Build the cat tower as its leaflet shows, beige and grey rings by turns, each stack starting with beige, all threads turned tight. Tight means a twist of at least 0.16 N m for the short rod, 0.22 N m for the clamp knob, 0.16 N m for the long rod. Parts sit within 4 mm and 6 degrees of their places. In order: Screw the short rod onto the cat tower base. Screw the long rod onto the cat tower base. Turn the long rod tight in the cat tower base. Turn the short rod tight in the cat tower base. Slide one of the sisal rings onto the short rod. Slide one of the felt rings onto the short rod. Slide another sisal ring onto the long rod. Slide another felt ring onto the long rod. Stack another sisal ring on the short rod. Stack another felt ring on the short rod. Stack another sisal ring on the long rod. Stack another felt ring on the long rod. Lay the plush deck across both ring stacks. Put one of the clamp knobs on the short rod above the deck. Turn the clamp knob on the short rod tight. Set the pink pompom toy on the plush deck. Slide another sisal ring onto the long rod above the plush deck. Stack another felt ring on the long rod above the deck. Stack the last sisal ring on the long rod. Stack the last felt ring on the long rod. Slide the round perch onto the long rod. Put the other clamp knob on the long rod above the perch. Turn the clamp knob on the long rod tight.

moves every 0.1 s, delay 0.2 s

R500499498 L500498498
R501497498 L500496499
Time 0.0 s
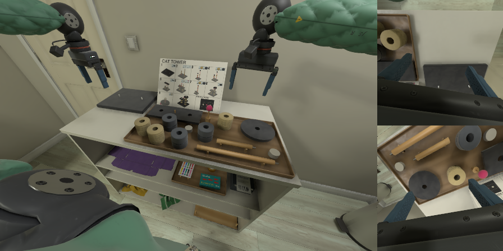C540 R557551366500600500412500547110e655513288 L400554389500600500412500547110e331491282 E528540

R501492499e498495504 L501492499e500495508
R501485499e498488504 L501485498e500488508
R500479498e498482504 L500478498e500482507
R500474498e497480504 L500474498e501480507
R500472498e497479504 L500472498e501480507
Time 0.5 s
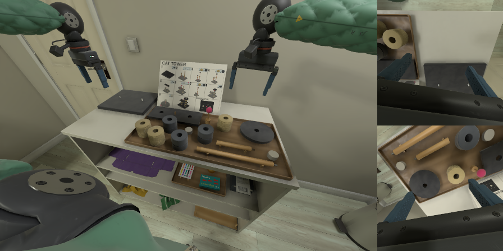C540 R557551366500600500412500547110e655514288 L400554388500600500412500547110e331492282 E528540

R501474498e497480504 L501473499e500481508
R501477499e497481504 L501476499e500481508
R501477499e497481504 L501477499e500481508
R500480498e498482504 L500480498e500482508
R500478498e498481504 L500477498e500481507
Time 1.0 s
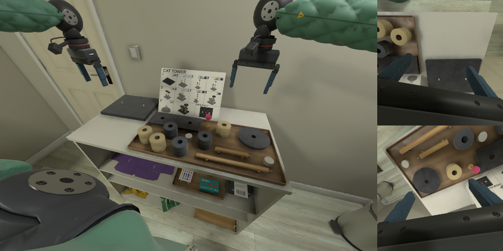C540 R557549366500600500412500547110e655513288 L400552389500600500412500547110e332492282 E528540

R500478498e497481504 L500477498e500481507
R501478498e497481504 L500477498e500481508
R501477498e497481504 L501477498e500481508
R501479499e497482504 L501479498e500482508
R500479499e497482505 L500479499e500482508
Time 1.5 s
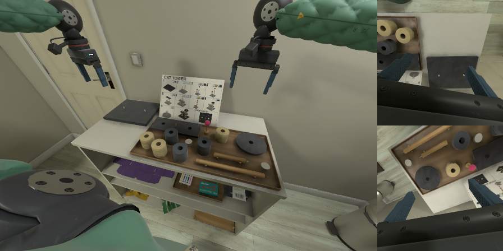C540 R557550366500600500412500547110e655512288 L400552388500600500412500547110e332491282 E528540

R500481498e498483505 L500480499e500481509
R500485498e498485505 L501485498e500483509
R501493498 L501493498
hold
hold
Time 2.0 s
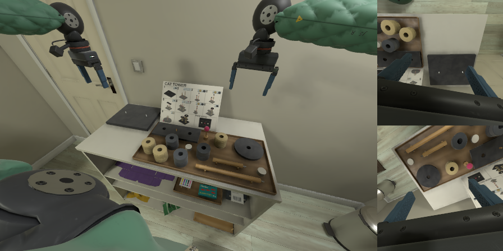C540 R557552366500600500412500547110e656513288 L400554388500600500412500547110e331491282 E528540

hold
hold
hold
B499502500
B498505501
B497509501
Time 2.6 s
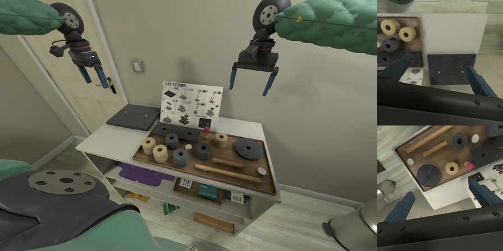C540 R557551365500600500412500547110e655513288 L400554388500600500412500547110e331491282 E528540

B496512502
B494516503
B493520503
B491524503
B490527505
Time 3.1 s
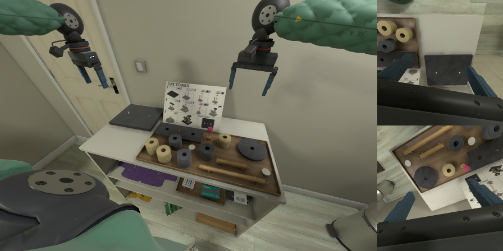C540 R556551366500600500412500547110e653513289 L400554389500600500412500547110e329491282 E528540

B489531505
L500498498 B488534505
B486537506
B486539507
B485542507
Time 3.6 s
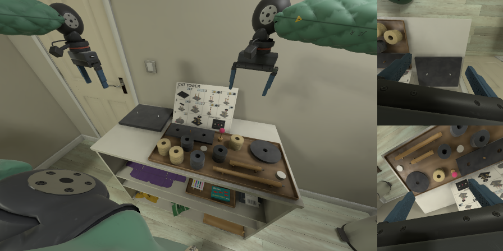C540 R556551366500600500412500547110e655513289 L400554389500600500412500547110e331491282 E528540

B484544507
B483546507
B482549508
B482550508
B481551508
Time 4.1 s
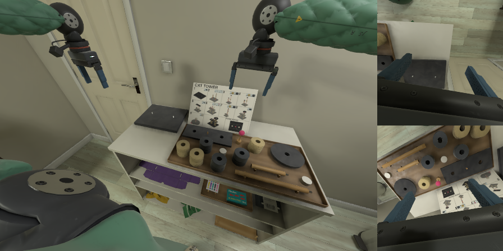C540 R557551366500600500412500547110e652513289 L400554388500600500412500547110e328491281 E528540

B481552509
B481553509
B480554509
B480554508
B481553508
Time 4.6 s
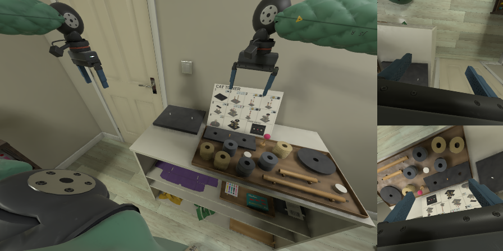C540 R557551365500600500412500547110e655513288 L400554388500600500412500547110e331491282 E528540

B480553509
B481551509
B481552508
B482550507
B482548508
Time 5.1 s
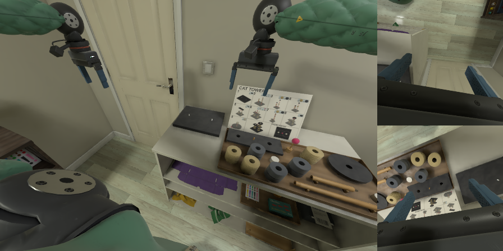C540 R557551365500600500412500547110e656513288 L400554388500600500412500547110e332491282 E528540

B483547508
B484544507
B485542507
B485540506
B487537506
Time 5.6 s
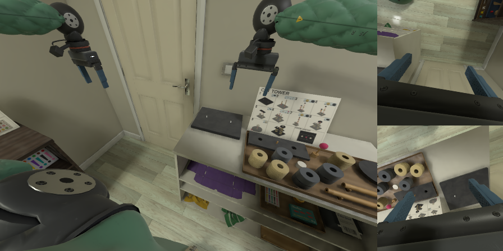C540 R557551365500600500412500547110e654513288 L401554388500600500412500547110e330491282 E528540

B488533505
B489530505
B490527504
B491524504
B492520503
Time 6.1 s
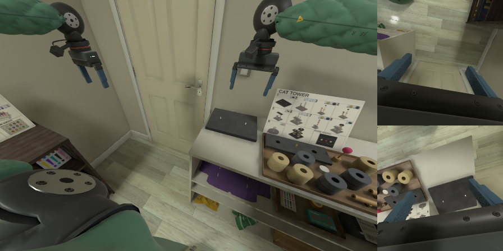C540 R557551365500600500412500547110e655513288 L401554388500600500412500547110e331491282 E528540

B494516503
B496513502
B497509501
B498505501
hold
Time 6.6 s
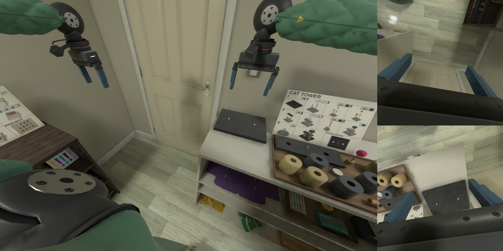C540 R557551365500600500412500547110e657513288 L401554388500600500412500547110e332491282 E528540

hold
hold
hold
hold
E494499
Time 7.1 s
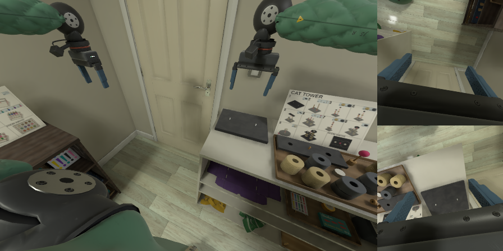C540 R557551365500600500412500547110e655513288 L400554388500600500412500547110e331491282 E528540

E472497
E440493
E405490
E379487
E367486
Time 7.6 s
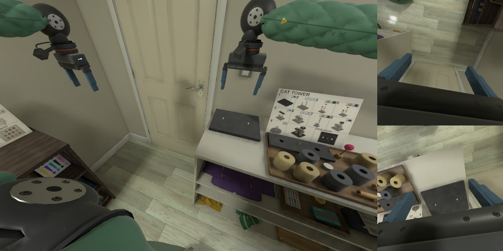C539 R544551370500600500408500539110e650513302 L386554378500600500408500539110e328491266 E523539

E372486
E393488
E427492
hold
hold
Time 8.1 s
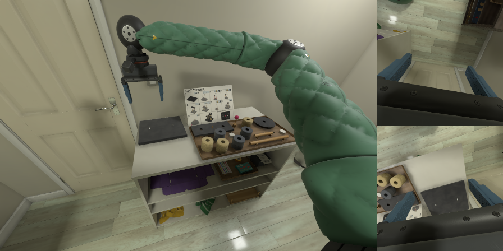C535 R446553365500600500404500471110e570515380 L318556270500600500404500471110e345493146 E483535

hold
hold
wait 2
R503499500500501500460
R508502503499505501460
R516506507499511501460
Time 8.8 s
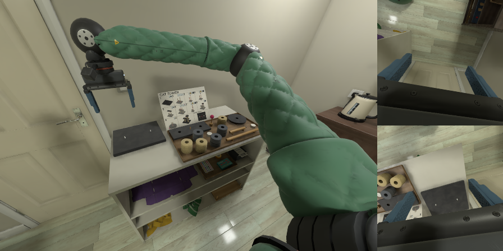C534 R434553359500600500407500462110e556515385 L316556253500600500407500462110e354493132 E478534

R528512513498521501460
R538516519497530502472
R544519523496535503500e549514499
R545519523496535503500e550512496
R545520523496536503500e550514494
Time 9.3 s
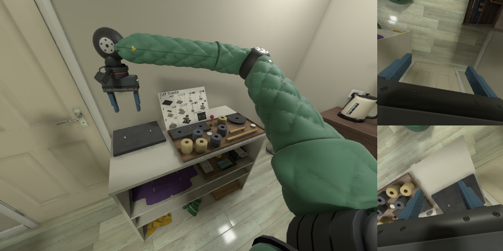C534 R446559366497600497400497497053e576520386 L316556254500600500407500462110e354493132 E478534

R544520523496536503500e550515492
R542520523496535502500
R543520524495536502500
R544521524494536501500
R546521524492536501500e544517485
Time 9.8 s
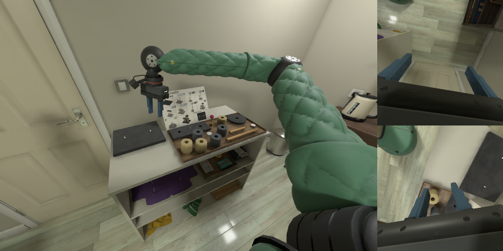C534 R468571379489599494420495560044e603528380 L315556253500600500407500462110e353493132 E478534

R545520523492535501500e541513483
R546520524491535500500
R544520523491535500500
R543519523491535500500
R544520524491534499500
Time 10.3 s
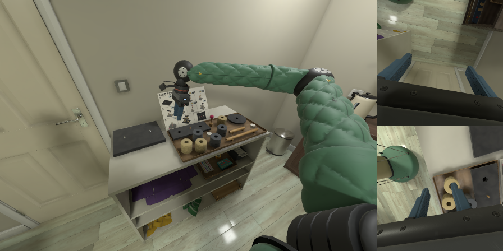C534 R489581391482598489468505595044e623534372 L315556253500600500407500462110e353493132 E478534

R544520524490534499500e531513480
R544521523490535499500e528511480
R544520523490534499500e526510480
R545520524489534498500
R544520524488533498500
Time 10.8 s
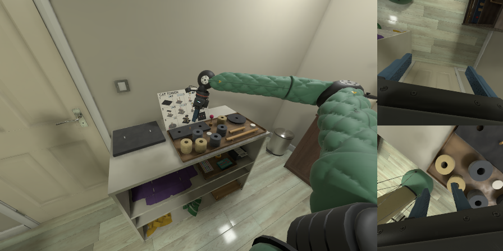C534 R514594405474595485537524590044e645543358 L315556253500600500407500462110e352493132 E478534

R543520523487533498500
R544520524487534498500
R543520523487533498500e513506487
R543520523487533498500
R543519523487533498500
